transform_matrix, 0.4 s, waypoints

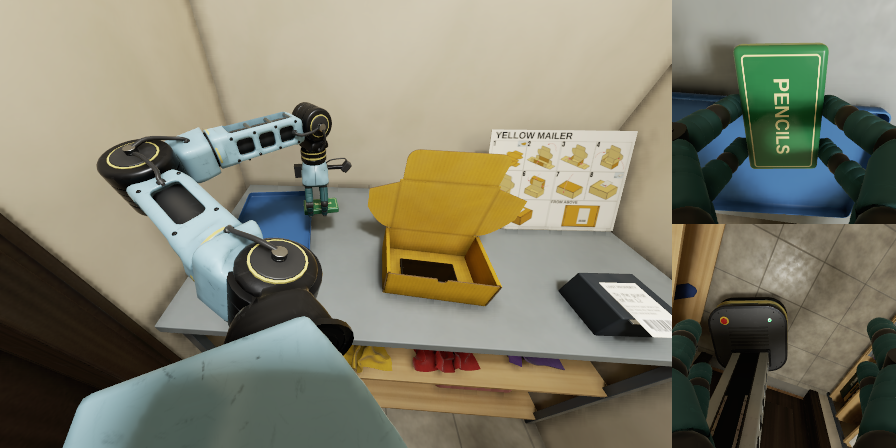R 415 -199 982, -1 0 -100, 0 -100 0, 112, tips 18 -66 131, 19 66 131, -19 66 131, -19 -66 131. L 223 571 941, 0 2 -100, -26 -97 -2, 48, tips 19 31 130, 19 -34 131, -19 -33 131, -19 32 131. Base. Head 68 41. Camera 83 80 1309, 28 70 -65, 93 -37 0
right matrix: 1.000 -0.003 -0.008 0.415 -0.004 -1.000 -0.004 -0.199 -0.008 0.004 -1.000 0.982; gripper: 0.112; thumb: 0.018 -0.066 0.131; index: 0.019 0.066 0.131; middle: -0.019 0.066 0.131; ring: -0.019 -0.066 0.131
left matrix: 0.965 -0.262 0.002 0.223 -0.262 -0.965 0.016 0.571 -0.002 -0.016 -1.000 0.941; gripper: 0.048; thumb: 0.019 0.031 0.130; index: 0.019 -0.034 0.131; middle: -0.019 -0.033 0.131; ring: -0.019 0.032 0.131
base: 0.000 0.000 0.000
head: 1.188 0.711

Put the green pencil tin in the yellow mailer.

right matrix: 1.000 -0.003 -0.007 0.415 -0.003 -1.000 -0.003 -0.199 -0.007 0.003 -1.000 0.982; ring: -0.019 -0.067 0.131
left matrix: 0.919 -0.394 0.002 0.284 -0.394 -0.919 0.004 0.413 0.000 -0.004 -1.000 0.955; gripper: 0.034; thumb: 0.019 0.008 0.124; index: 0.019 0.003 0.118; middle: -0.019 0.004 0.118; ring: -0.019 -0.003 0.118
